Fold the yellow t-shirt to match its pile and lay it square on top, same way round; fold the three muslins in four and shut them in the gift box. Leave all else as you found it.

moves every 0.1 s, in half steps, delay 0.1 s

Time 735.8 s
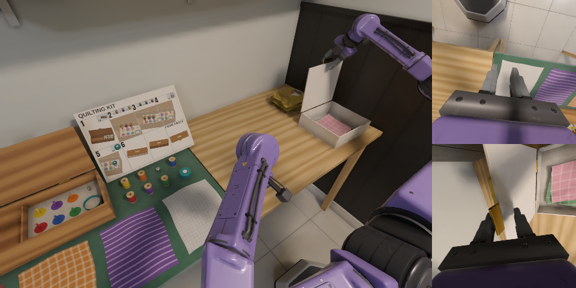C542 R633604506475587543543550425042e691587418 L524636334500600500416500446028e503586253

R529492451504500504500
R529494451504500504500
R529498451504500504500
R529500449504498504500
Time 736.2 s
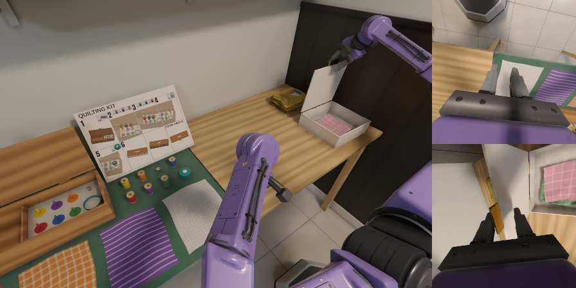C542 R637602498474585546542553426042e702588414 L524636334500600500416500446028e503587253

R530504446504500504500
R530508444504500504500
R530512444504500504500
R530516446504498504500
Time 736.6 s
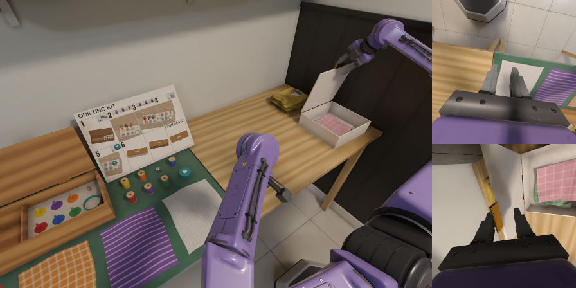C542 R642603490472583549541556428042e712590409 L524636335500600500416500446028e503587253

R531520448504498504500
R529524451504500504500
R529526451504500504500
R529534449504500504500
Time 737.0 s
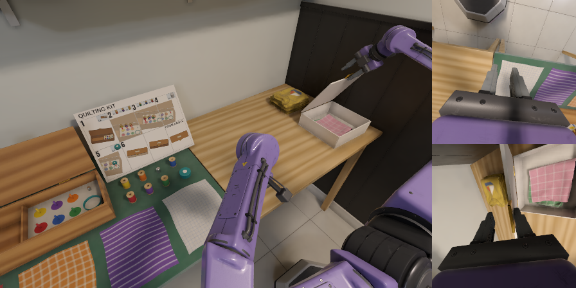C542 R647606481470580551540559430042e724592400 L524636334500600500416500446028e503587253

R530542446506500503500
R530550444
R532554444506500503500
R531558448
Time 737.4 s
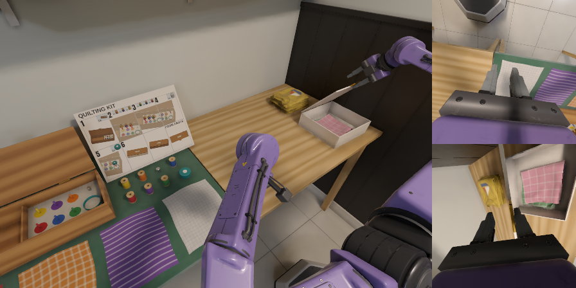C542 R652611474469578554539562432042e730594393 L524636334500600500416500446028e503587253

R529562453506500503500
R525566455e535500430
R524568457506500503500
R522568459
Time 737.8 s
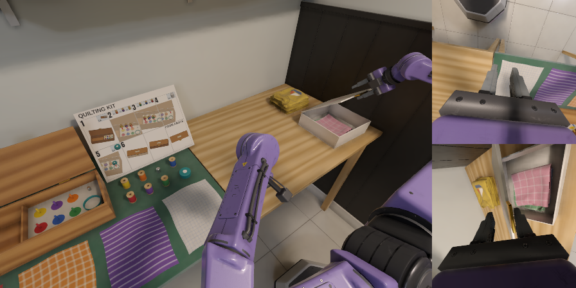C542 R656621466468576556538565434042e737596382 L524636334500600500416500446028e503586253

R520570464506498503500
R518570466504498504500
R517572470504500504500
R513570474504500504500
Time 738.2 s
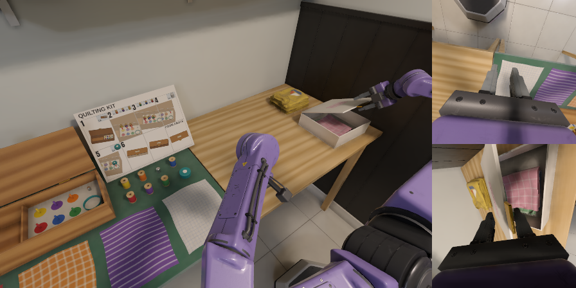C542 R660632460466574558537568436042e742595373 L524636334500600500416500446028e503586253

R512568479504500504500
R508564483504500504500
R508562485504500504500
R505556489504500502500
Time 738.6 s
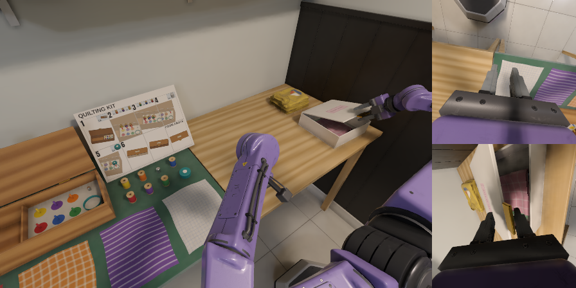C542 R662643456465572560536570438042e743596367 L524636334500600500416500446028e503586253

R505552491504500502500
R503548494504500502500
R504544496
R502538496502500502500
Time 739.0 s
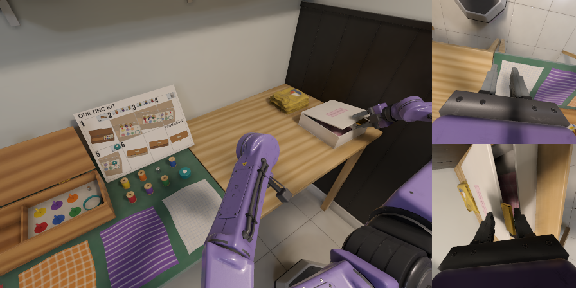C542 R662651455464570562535572440042e744596366 L524636334500600500416500446028e503586253

R502532498502500502500
R500526498
R500520500
R500516498
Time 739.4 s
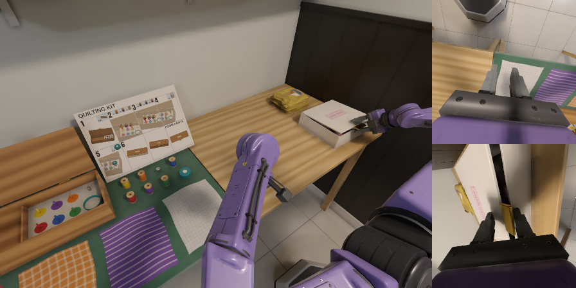C542 R663657454463568563534573441042e744597366 L524636334500600500416500446028e503586253

R502512496
R502508496
hold
hold
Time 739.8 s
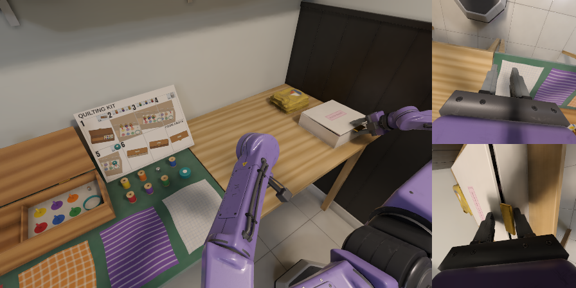C542 R663659454463568563534573441042e744597366 L524636335500600500416500446028e503586253

hold
R500506500
R500510500
R500514500
R500512500
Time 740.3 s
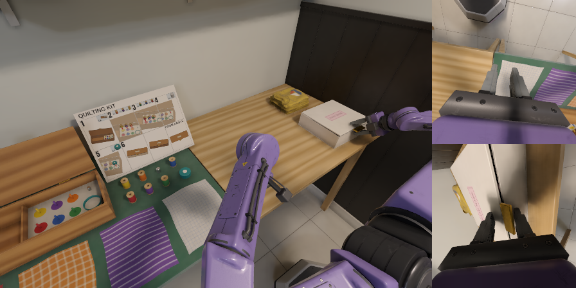C542 R663660454463568563534573441042e744597366 L524636334500600500416500446028e503586253

R500512500
R500510500
hold
R500506500500500500500
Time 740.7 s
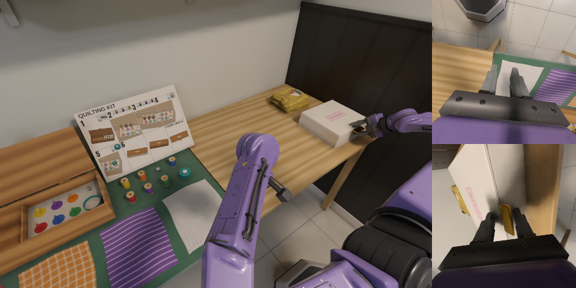C542 R663662454463568563534573441042e743598367 L524636334500600500416500446028e503586253

hold
hold
hold
R504500496498500500504
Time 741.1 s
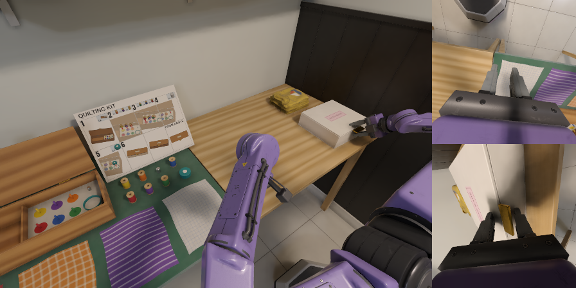C542 R663662454463567564534574442043e743598367 L524636334500600500416500446028e503586253

R507494489
R510486483
R514476476
R517468470
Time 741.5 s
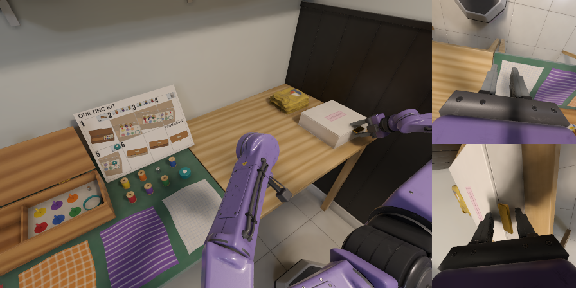C542 R664660452463568563534573441047e744597363 L524636335500600500416500446028e503586253

R519462468
R513446474e505474455
R506426483
R499406490
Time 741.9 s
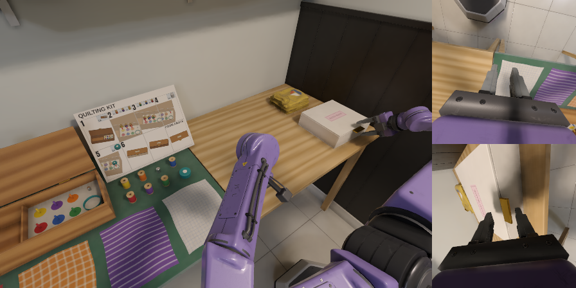C542 R667654448463568563533573441047e745595357 L524636334500600500416500446028e503586253

R495392494
R492384499
R490380503
R487380507
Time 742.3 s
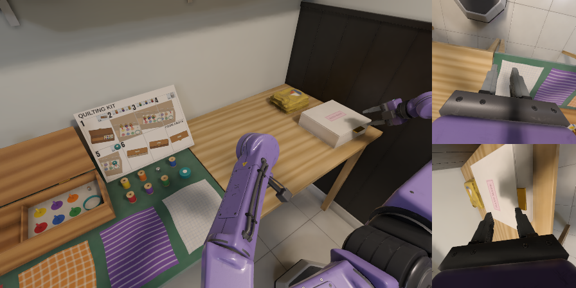C542 R666637447463568563534573441047e745592353 L524636334500600500416500446028e503586253

R485386510
R483398512
R485412512
R489430511
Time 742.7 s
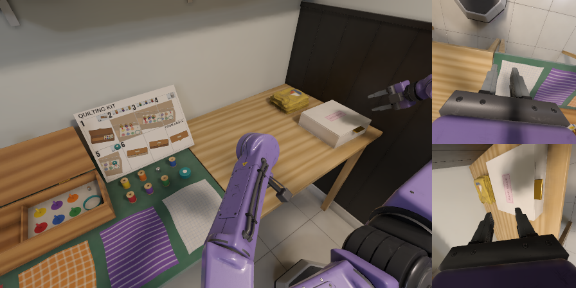C542 R664620448463568563534573441047e745591356 L524636334500600500416500446028e503586253

R491446509
R495468507
hold
R498494502
